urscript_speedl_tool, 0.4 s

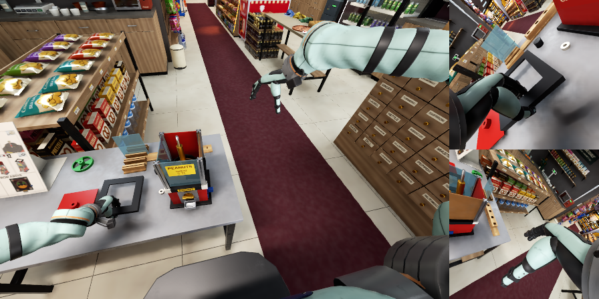R 128 286 439, 0 100 0, -66 0 75, 81, tips 13 -10 103, 18 89 104, 3 90 105. L -398 624 231, -1 100 0, 20 0 -98, 17, tips 13 -24 104, 18 -54 105, 3 -53 105. Base. Head -12 45. Camera 668, 1 75 66, 100 -1 0

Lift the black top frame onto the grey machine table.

speedl(in_tool([0.000, 0.000, 0.000, 0.00, 0.00, 0.00]), a=5) # right
rq_move(0) # right
set_thumb([0.000, 0.000, 0.000]) # right
set_index([0.000, 0.000, 0.000]) # right
set_middle([0.000, 0.000, 0.000]) # right
speedl(in_tool([0.001, 0.001, 0.014, -0.02, 0.04, -0.02]), a=5) # left
rq_move(248) # left
set_thumb([0.000, 0.000, 0.000]) # left
set_index([0.000, 0.000, 0.000]) # left
set_middle([0.000, 0.000, 0.000]) # left
set_base([0.000, 0.000, 0.000])
set_head([0.00, 0.00])
